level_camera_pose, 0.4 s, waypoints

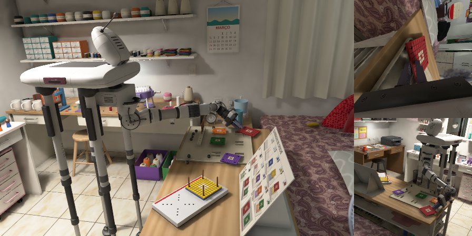R 397 697 1658, 65 55 -53, 45 -83 -32, 14. Base. Camera 723, -2 34 94, 100 5 0
R599674665565555447545417468014 B500500500

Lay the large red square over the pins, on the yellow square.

R600674664
